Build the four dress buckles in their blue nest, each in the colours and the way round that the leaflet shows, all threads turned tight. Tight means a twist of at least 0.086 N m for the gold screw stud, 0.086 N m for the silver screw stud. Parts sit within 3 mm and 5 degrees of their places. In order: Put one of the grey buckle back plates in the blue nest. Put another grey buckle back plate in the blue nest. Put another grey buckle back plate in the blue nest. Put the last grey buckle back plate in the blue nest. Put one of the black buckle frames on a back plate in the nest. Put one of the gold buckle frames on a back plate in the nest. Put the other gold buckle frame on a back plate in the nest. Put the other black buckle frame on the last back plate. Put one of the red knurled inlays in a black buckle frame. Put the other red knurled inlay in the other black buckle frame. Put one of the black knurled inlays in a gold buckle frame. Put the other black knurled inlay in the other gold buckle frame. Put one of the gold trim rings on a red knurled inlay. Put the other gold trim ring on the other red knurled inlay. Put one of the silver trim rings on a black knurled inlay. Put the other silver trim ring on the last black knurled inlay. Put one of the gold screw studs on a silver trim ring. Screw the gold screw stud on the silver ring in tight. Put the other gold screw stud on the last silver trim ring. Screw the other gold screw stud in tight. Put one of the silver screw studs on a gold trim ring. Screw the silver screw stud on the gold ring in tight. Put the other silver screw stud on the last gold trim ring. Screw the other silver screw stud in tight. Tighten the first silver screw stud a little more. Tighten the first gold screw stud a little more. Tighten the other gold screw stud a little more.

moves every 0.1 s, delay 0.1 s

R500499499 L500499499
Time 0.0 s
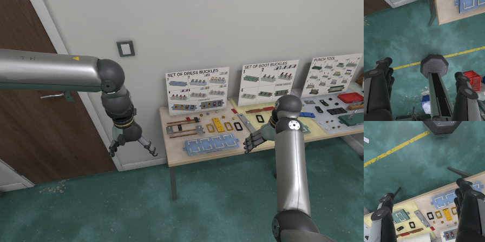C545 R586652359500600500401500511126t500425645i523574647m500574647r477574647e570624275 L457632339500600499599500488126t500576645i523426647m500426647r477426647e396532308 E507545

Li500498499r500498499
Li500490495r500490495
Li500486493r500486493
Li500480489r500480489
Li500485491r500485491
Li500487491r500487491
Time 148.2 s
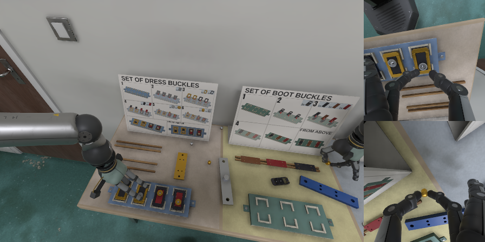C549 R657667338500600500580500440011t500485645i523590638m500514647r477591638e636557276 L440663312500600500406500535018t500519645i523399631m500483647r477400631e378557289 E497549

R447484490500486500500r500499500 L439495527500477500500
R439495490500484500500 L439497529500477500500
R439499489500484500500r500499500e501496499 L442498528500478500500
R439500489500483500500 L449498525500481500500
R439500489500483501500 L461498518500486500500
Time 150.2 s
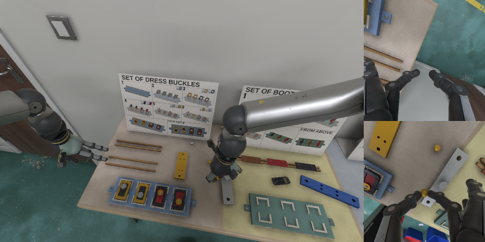C549 R531659316501600500585499553011t500485645i523588639m500514647r477588639e596554315 L399658332500600500402500481018t500519645i523399631m500483647r477400631e367553274 E497549

R440500489500484501500
R441500489500484500500
R441499489501483500500
R440499488501483501500
R441499488500483501500
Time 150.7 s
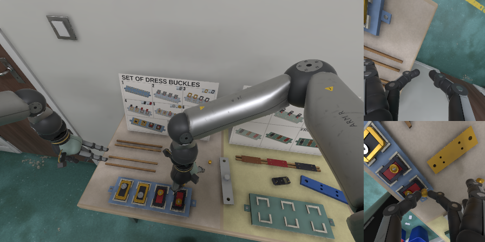C549 R499659310501600500564499577011t500485645i523588639m500514647r477588639e563556323 L399659332500600500402500481018t500519645i523399631m500483647r477400631e368553274 E497549

R442499489500484501500
R443500489500484501500
R451501490500486500500
R466504493501490500500
R481505496501494501500
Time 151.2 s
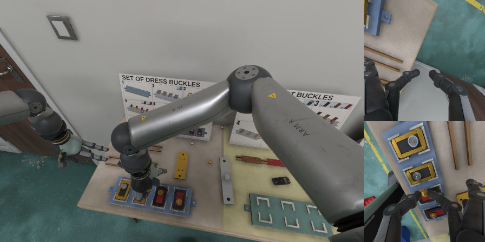C549 R468660304501600500539500592011t500485645i523588639m500514647r477588639e533558318 L399659332500600500402500481018t500519645i523399631m500483647r477400631e368553274 E497549

R493503498
hold
hold
hold
hold
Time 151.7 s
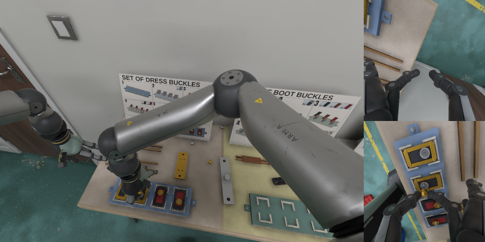C549 R463661303500600500534500594011t500485645i523588639m500514647r477588639e528558317 L399658333500600500402500481018t500519645i523399631m500483647r477400631e368553274 E497549

hold
R503499499 L502499498
Rm500493497r500501500
R502500500
hold
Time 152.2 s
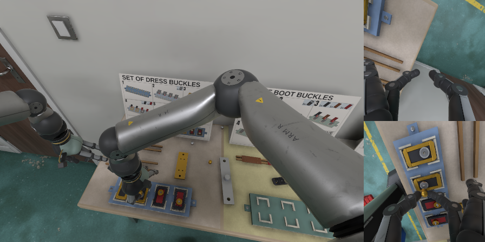C549 R463661303500600501534500594011t500485645i523588639m500514647r477588639e528558317 L399659332500600500402500481018t500519645i523399631m500483647r477400631e368553274 E497549

hold
R498506499
R496513499
R498514499
R500510499
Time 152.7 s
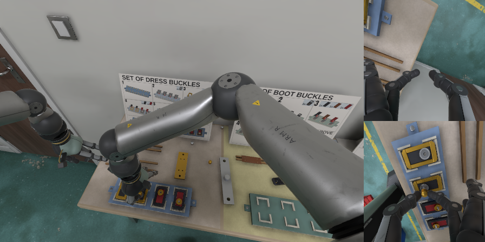C549 R462664303500600500534500594011t500485645i523588639m500513647r477589639e527560316 L399659332500600500402500481018t500519645i523399631m500483647r477400631e368553274 E497549

R501505499500500500500
hold
hold
R501499499500511500500
R501499499500524500500
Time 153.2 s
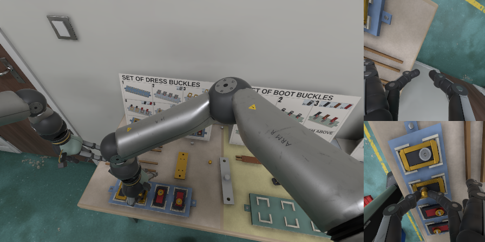C549 R462667303500600500534500594011t500485645i523588639m500513646r477589639e526562316 L399659332500600500402500481018t500519645i523399631m500483647r477400631e368553274 E497549

R501500499500538500500
R501500499500548500500
R501500499500553500500
R501499499500553500500e502504499
R501500499500554501500
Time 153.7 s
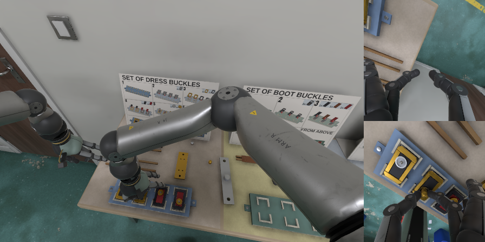C549 R462667303501600500588499548011t500485645i523588639m500513646r477589639e528569315 L399659332500600500402500481018t500519645i523399631m500483647r477400631e368553274 E497549

R501500499500554500500e499500499
R501500499499554500500e497499499
R501499499500554500500e499497500
R501499499500553500500e501500500
R502500499500554500500e500500500
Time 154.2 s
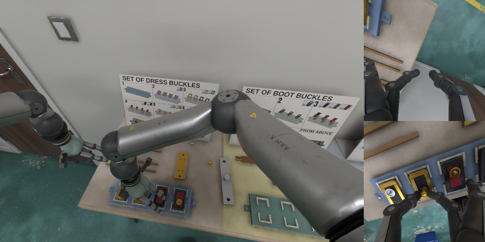C549 R462668303500600500588499452010t500485645i523588639m500513646r477589639e528570315 L399660332500600500402500481018t500519645i523399631m500483647r477400631e368553274 E497549

R501500499500554500500e500503499
R501499499499554500500e501500500
R502500499499553501500e501498501
R502500499500553500500e501500500
R502499499500554500500e499502499
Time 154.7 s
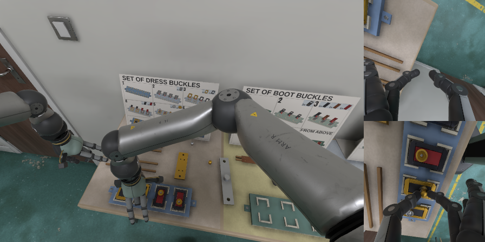C549 R461668303500600499506499400010t500485645i523588639m500513646r477589639e529569315 L400659332500600500402500481018t500519645i523399631m500483647r477400631e368553274 E497549

R501500499500555500500e500503499
R501500498499554500500e498502499
R501500498499554500500e499502499
R501499499500554500500e500498500
R502499499500553501500e500501500
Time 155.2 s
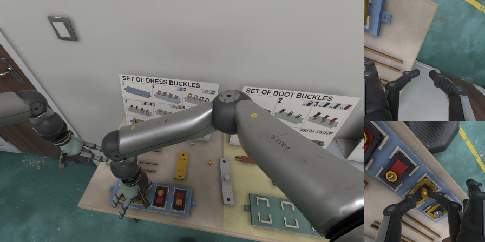C549 R461668303500600500425500434011t500485645i523588639m500513646r477589639e529570315 L400659332500600500402500481018t500519645i523399631m500483647r477400631e368553274 E497549

R501499498500553501500e499500500
R501500498499554500500e499503499
R501500499499554500500e498500499
R501499499500552500500
R501499498500542500500e502506499
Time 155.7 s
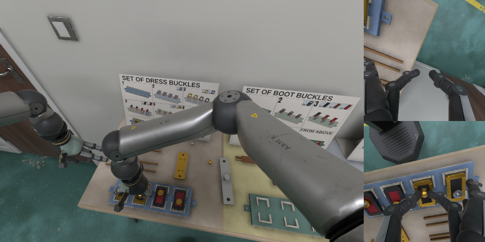C549 R462668303500600500408500538011t500485645i523588639m500513646r477589639e529570315 L399659332500600500402500481018t500519645i523399631m500483647r477400631e368553274 E497549

R501500499500531501500
R501499499500516501500
hold
hold
R501500499500502500500t500503499m500495499
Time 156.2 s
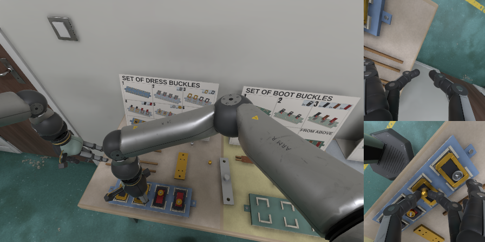C549 R462668303499600500435499576011t500485645i523588639m500513646r477589639e530573315 L399659332500600500402500481018t500519645i523399631m500483647r477400631e368553274 E497549

R501499499500501500500t500501500m500498500
R501499499500490500500t500499500m500501500
R500499499500477500500
R500499498501462500500t500499500
R501499498501451500500t500499500m500501500
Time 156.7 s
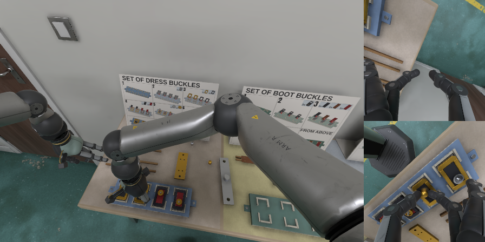C549 R461668303499600500424500566013t500484645i523588639m500515647r477589639e529572315 L399659332500600500402500481018t500519645i523399631m500483647r477400631e368553274 E497549

R501498499501446500500t500497500m500503500e493481501
R501498499500445500500t500497500m500503500
R501499499500445500500t500497500i500503498r500502498
R502499498500445500500i500508495r500508495
R502499499501445500500i500510493r500510493e494491499
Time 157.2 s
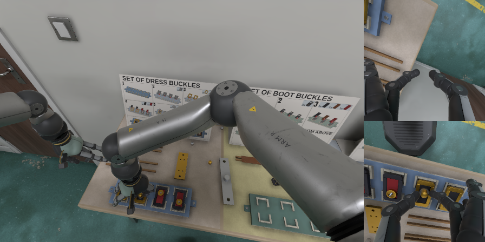C549 R461668303499600500403499474019t500481645i523589639m500518647r477589639e527563316 L399660332500600500402500481018t500519645i523399631m500483647r477400631e368553274 E497549

R501499499501446500500i500509493r500509493e496498499
R501499499500445500500i500507495r500505495e497499499
R502499499500445500500e500501500
R502499499501446500500i500503498r500507494e500501500
R501500499501445500500e498500499
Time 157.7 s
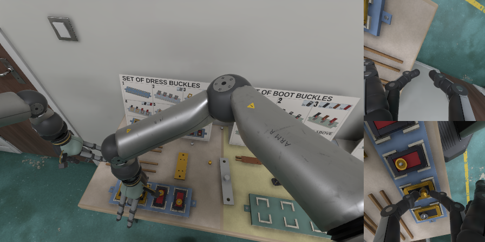C549 R462668303500600499472499404020t500480645i523601630m500518647r477597634e525560316 L399659332500600500402500481018t500519645i523399631m500483647r477400631e368553274 E497549

R501499499501445500500r500504496e498501499
R501499499500445500500e498501499
R502499499500445500500e501502500
R502499500501445500500i500501499e501502500
R501500499501445500500e498499499
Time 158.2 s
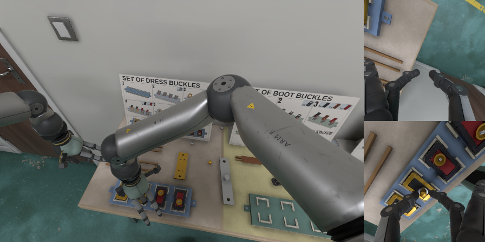C549 R462668303500600499568499426020t500480645i523602630m500518647r477602629e525561315 L399659332500600500402500481018t500519645i523399631m500483647r477400631e368553274 E497549

R501499499500444500500e497500499
R501499500500445500500e500500500
R501499500501445500500e500501500
R501499499501446500500e498501499
R501499499500445500500e498498499
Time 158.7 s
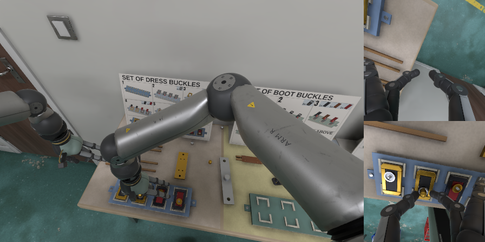C549 R462667303501600500598499521020t500480645i523601630m500518647r477602629e525560315 L399659332500600500402500481018t500519645i523399631m500483647r477400631e368553274 E497549

R501500499500445500500e501501500
R501500499501447500500
R501499500500457500500
R500498500500469500500
R500499499500483501500
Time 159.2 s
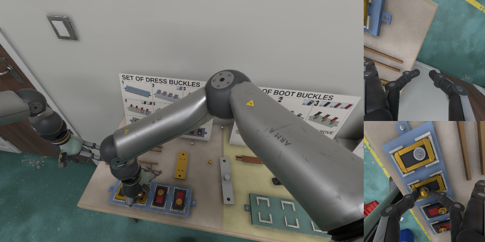C549 R462667303501600500539499592020t500480645i523601630m500518647r477602629e524557315 L399658332500600500402500481018t500519645i523399631m500483647r477400631e368553274 E497549

hold
hold
hold
R501499500500502500500t500503500m500498500
R501499500500503500500t500506500m500495500
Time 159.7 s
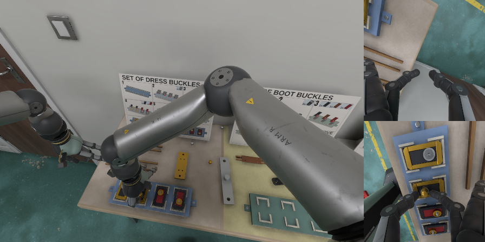C549 R462667303500600500525500597020t500480645i523601630m500518647r477602629e524555315 L399659332500600500402500481018t500519645i523399631m500483647r477400631e368553274 E497549

Rm500495500
Rt500506500m500495500
Rt500500499m500494500
Rt500503498i500501499m500496498
Rt500505498i500498501m500494497r500497503
R500499499500502500500i500497503r500495504
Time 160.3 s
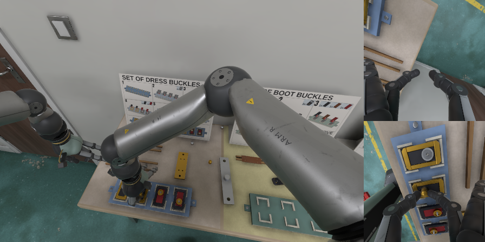C549 R462667304500600500528500596012t500484645i523601631m500513647r477602629e524556315 L399659332500600500402500481018t500519645i523399631m500483647r477400631e368553274 E497549

R500499499500511500500t500506498i500497503m500494498r500494505
R501499499500523500500i500498501r500494505
R502499499500538500500r500494504
R501499499500548500500i500499501r500494505
R501499499500553500500r500494504
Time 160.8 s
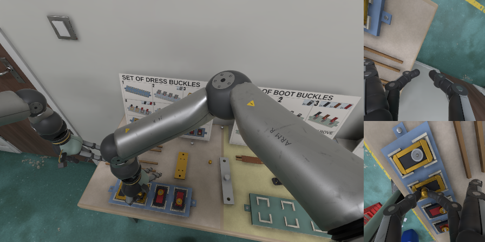C549 R462667304500600500558500581011t500485645i523593637m500513647r477595635e525559316 L399659332500600500402500481018t500519645i523399631m500483647r477400631e368553274 E497549

R502499499500555500500
R502499499500554500500r500499500
R501500499500554500500r500499500e503513498
R501500499500554500500e500507498
R501500499500554500500e500502499
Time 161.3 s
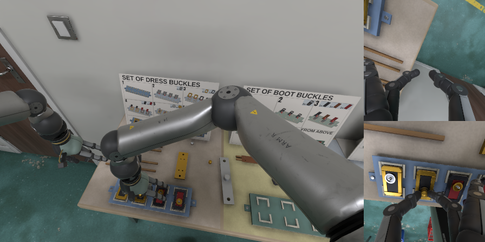C549 R462668303500600500600500495011t500485645i523595636m500513647r477589639e528568315 L399659332500600500402500481018t500519645i523399631m500483647r477400631e368553274 E497549

R501500499500553500500e501501500
R501499499500553500500e501500500
R502499499500554500500e501501500
R501499499499554500500e500498500
R501500499499555500500
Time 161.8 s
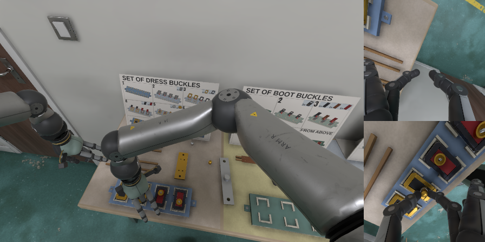C549 R462668303500600500549500413011t500485645i523595636m500513647r477588639e529569315 L400659332500600500402500481018t500519645i523399631m500483647r477400631e368553274 E497549

R501500499500554500500e498501499
R501500498500554500500e501500500
R501499498500554500500e500498500
R501499498499554501500e499501500
R501499499500554500500e500498500
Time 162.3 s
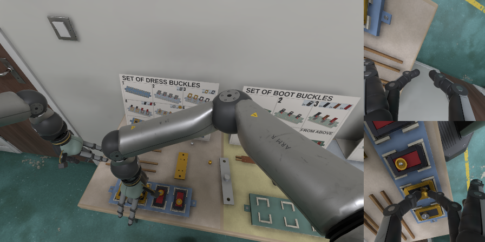C549 R462668303500600500452500412011t500485645i523595636m500513647r477588639e529570315 L399659332500600500402500481018t500519645i523399631m500483647r477400631e368553274 E497549

R501500499500553500500e499502499
R500499499500553500500e499501499
R501499499499554501500e501502500
R501499499500554501500e500500500
R501499499500554500500e497499499
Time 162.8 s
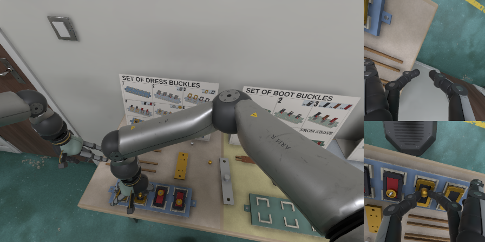C549 R462668304500600500400500494011t500485645i523595636m500513647r477588639e529570315 L399659332500600500402500481018t500519645i523399631m500483647r477400631e368553274 E497549

R500499499500553500500e497499499
R500499499500543500500
R501499499500531501500
R502499500500517501500
hold
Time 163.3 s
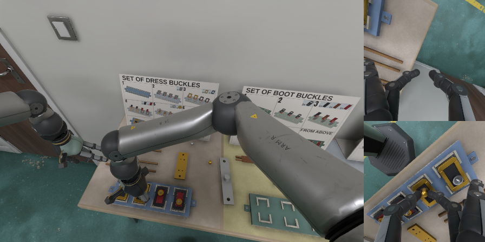C549 R461668304500600501429499571011t500485645i523595636m500513647r477588639e529572315 L399659332500600500402500481018t500519645i523399631m500483647r477400631e368553274 E497549

hold
hold
R500499499500501500500t500502500m500496499
Rt500501500m500499500
R501499499500490500500t500499500m500501500
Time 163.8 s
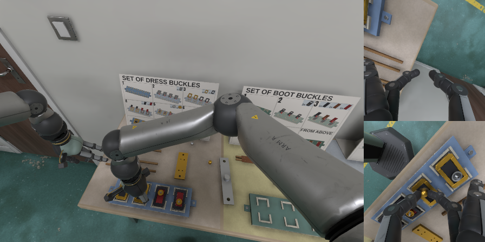C549 R461668304500600500434499575011t500484645i523595636m500514647r477588639e530572315 L399659332500600500402500481018t500519645i523399631m500483647r477400631e368553274 E497549

R501499499500477500500
R500499498500462500500t500499500m500501500e495485501
R501499498501451500500t500499500m500502500
R501499498501447500500t500496500m500504500
R501499499500446500500
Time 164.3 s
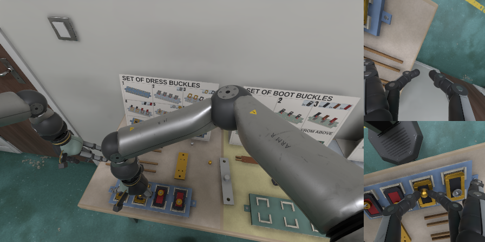C549 R461668303499600500402499522015t500483645i523595636m500516647r477588639e528567316 L399659332500600500402500481018t500519645i523399631m500483647r477400631e368553274 E497549

R501499499500445500500i500503498r500505497
R502499499500445500500i500505496r500509494e494490499
R502499498501445500500r500511493e495494499
R501499499501446500500i500504496r500508494e497498499
R501499499500446500500i500504496m500500499r500506495e500502500
